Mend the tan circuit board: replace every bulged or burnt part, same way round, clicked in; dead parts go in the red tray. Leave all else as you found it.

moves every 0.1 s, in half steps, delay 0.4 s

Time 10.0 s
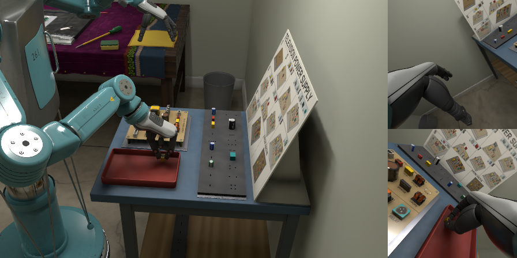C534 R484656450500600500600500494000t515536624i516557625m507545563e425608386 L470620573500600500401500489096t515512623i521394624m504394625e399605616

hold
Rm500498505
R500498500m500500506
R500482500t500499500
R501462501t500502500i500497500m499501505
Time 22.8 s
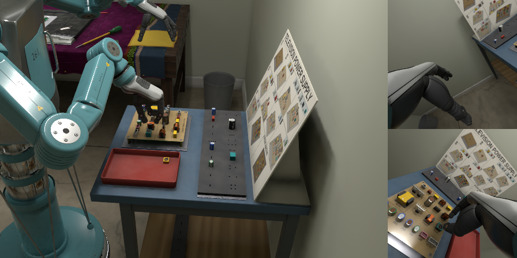C534 R472642473500600500600500494007t515531624i515563626m507543574e436613404 L470620573500600500401500489096t515512623i521394624m504394625e399605616

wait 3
R501508501
R501518501
R501528501
R500534500
R500530500
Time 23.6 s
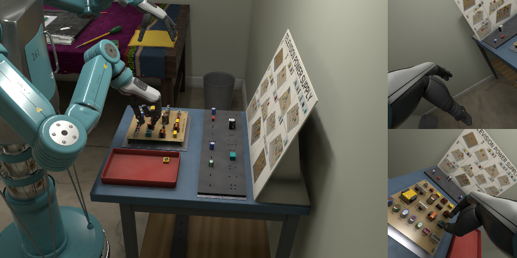C534 R472643473500600501600500495007t515531624i515563626m506543574e435613403 L470620573500600500401500489096t515512623i521394624m504394625e399605616

R499522499t500502500i501497500
R501512499t500504500i501494500e500498497
R501508499t500504500
R500504500t500502500
Rt500505498i500495498m500500499
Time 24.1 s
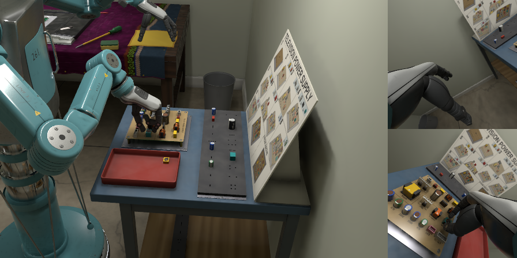C534 R472650473500600501600500495007t515531624i515563626m506543574e433616403 L470620573500600500401500489096t515512623i521394624m504394625e399605616

Rt501510496i502490496m500500497
Rt501514495i502486494
Rm500500497
R500498500i502487495m500500497
R500494500m500500497
R500490500m500500497
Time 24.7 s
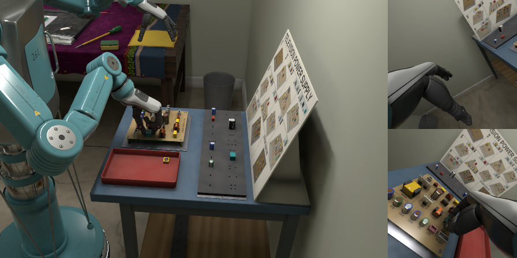C534 R472651473500600501600500494003t515533624i516559625m506543573e433616402 L470620573500600500401500489096t515512623i521394624m504394625e399605616

R500488500
R500480500m500500497
R500468500
R499458487497500500500
R497458465m500500497
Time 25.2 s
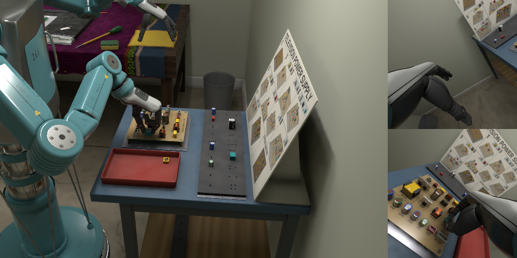C534 R472650473500600501600500495002t515534624i516558625m506544568e433615402 L470620573500600500401500489096t515512623i521394624m504394625e399605616

R496468435
R492484411e458460413
R492508408m500501498
R495530425500502500500
R495544452
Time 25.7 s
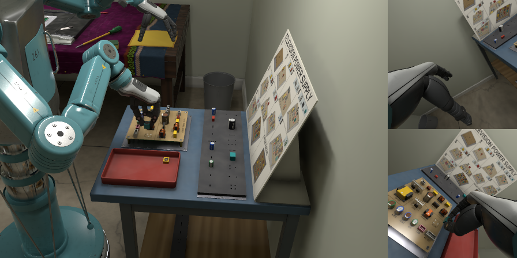C534 R471641468500600500600500495003t515534624i516558625m506544565e435612401 L470620573500600500401500489096t515512623i521394624m504394625e399605616

R498544480
R499534496
R500518500
hold
hold
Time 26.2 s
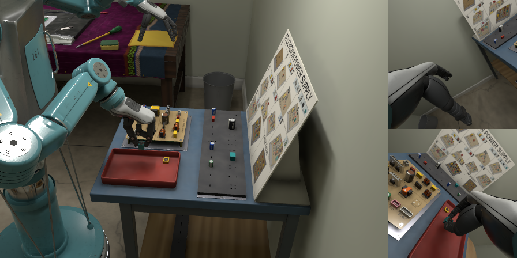C534 R470647449500600500600500494003t515534624i516558625m506545562e422605382 L470620573500600500401500489096t515512623i521394624m504394625e399605616

hold
R500514500
R500526500
R500526500
R500518500t501510497i501491497
R500512500t500503499i500497499
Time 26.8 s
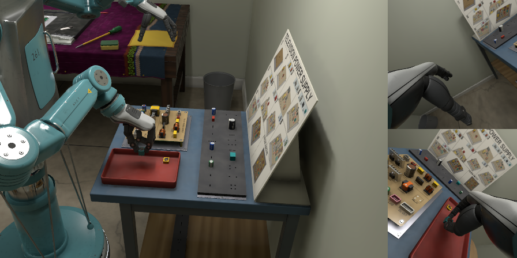C534 R470650449500600500600500494003t515534624i516558625m506545562e420606381 L470620573500600500401500489096t515512623i521394624m504394625e399605616

R500508500t500499500i500501500
Rt500499500i500501500
Rt500498500i500502500
Rt500498500i500502500
Rt500494500i500506500m500500502
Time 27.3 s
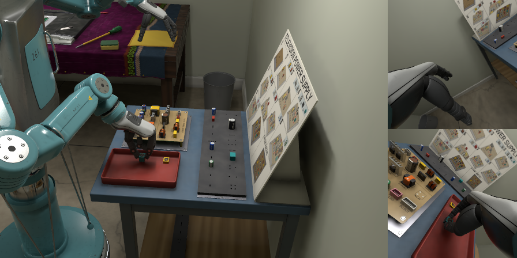C534 R470655449500600500600500494003t515533624i516559625m506545562e419608382 L470620573500600500401500489096t515512623i521394624m504394625e399605616

hold
Ri499505500m500500505
R500492500m500499508
R500474500m500499508
R506456500m500500504
